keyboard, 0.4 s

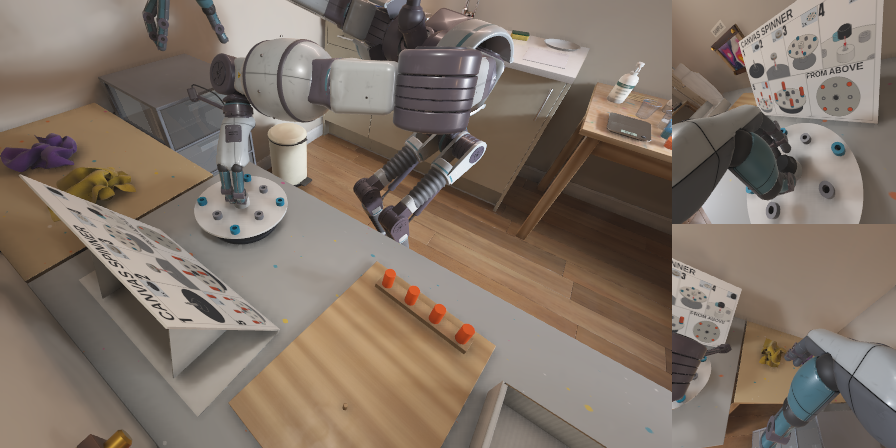R -331 246 830, 0 100 0, -88 0 -48, 119, tips 21 -14 152, 30 130 154, 6 130 155. L -212 501 584, -1 100 0, -15 0 99, 34, tips 21 -31 153, 34 -85 154, 9 -85 154. Camera 1405, 4 72 69, 100 -6 0

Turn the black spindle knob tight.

L> r1 q1 x12 thumb 0 -2 0 index 0 6 0 middle 0 5 0
